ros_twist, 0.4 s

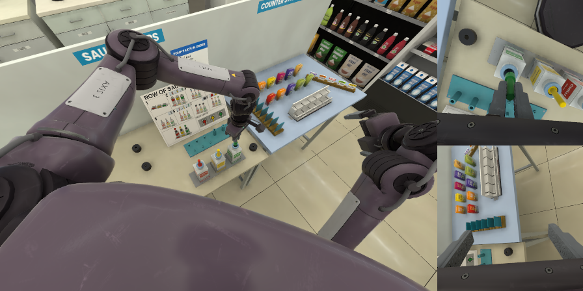R 494 -290 1192, 64 0 -77, -58 -65 -49, 110. L 507 65 983, 0 0 -100, -93 38 0, 10. Base. Camera 120 21 1580, 47 16 -87, 31 -95 0

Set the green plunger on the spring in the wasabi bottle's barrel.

right_twist: {linear: {x: 0.000, y: 0.000, z: 0.000}, angular: {x: 0.00, y: 0.00, z: 0.00}}
right_gripper: {position: 0.110}
left_twist: {linear: {x: 0.007, y: -0.007, z: -0.028}, angular: {x: 0.00, y: 0.00, z: 0.00}}
left_gripper: {position: 0.000}
cmd_vel: {linear: {x: 0.000, y: 0.000}, angular: {z: 0.000}}
